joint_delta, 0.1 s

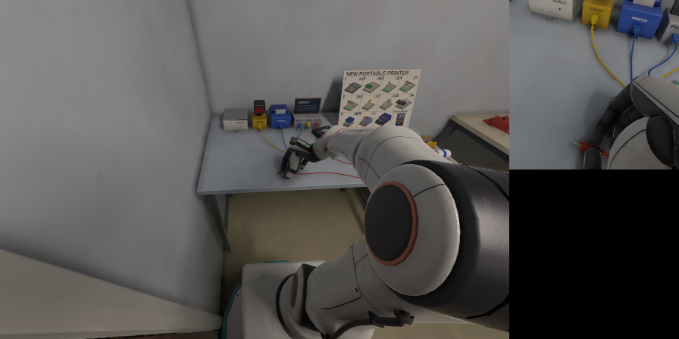R joints 18 -6 129 29 46 -43, 511 2 0, -12 41 -90, 98 -9 -17, 0, tips 25 52 155, 26 79 157, 9 61 98, -14 57 87, -30 57 79. Torso joints 346. Base. Camera 20 152 562, 68 -4 -73, -5 -100 0

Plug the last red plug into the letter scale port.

R495492496487504521500t501504499i501497499m500500497r500500497l500501497 B500500500
